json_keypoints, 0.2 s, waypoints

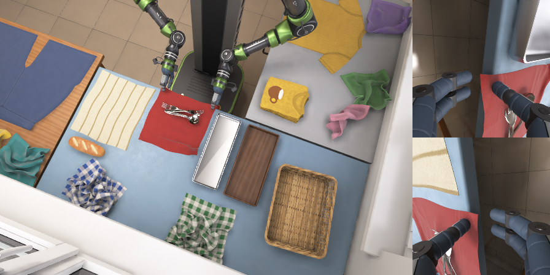R 322 -115 0, 61 0 -79, -79 0 -61, 26, tips 0 -23 146, 12 20 147, -12 20 146. L 322 152 0, 62 0 -79, 79 0 62, 26, tips 0 23 145, 12 -21 146, -12 -21 146. Base. Camera 784 273 1268, -22 -7 -97, -36 93 1
{"right": {"points": [248.5, -114.9, 95.1, 340.1, -114.6, 14.2, 303.6, -114.5, -14.0], "thumb": [0.0, -23.1, 145.6], "index": [11.5, 20.1, 146.5], "middle": [-11.5, 20.2, 146.4]}, "left": {"points": [248.2, 151.2, 94.8, 340.4, 151.6, 14.6, 303.9, 151.5, -13.9], "thumb": [0.0, 22.6, 145.1], "index": [11.5, -20.6, 146.3], "middle": [-11.5, -21.2, 146.3]}, "base": [0.0, 0.0, 0.000]}

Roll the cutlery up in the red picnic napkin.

{"right": {"points": [251.0, -115.0, 96.9, 340.5, -114.8, 14.4, 308.0, -114.7, -10.6], "thumb": [0.0, -19.1, 144.6], "index": [11.5, 18.8, 145.8], "middle": [-11.5, 18.8, 145.6]}, "left": {"points": [250.6, 151.1, 96.7, 340.9, 151.5, 14.9, 308.2, 151.4, -10.7], "thumb": [0.0, 22.6, 146.1], "index": [11.5, -19.6, 146.3], "middle": [-11.5, -21.2, 147.3]}}
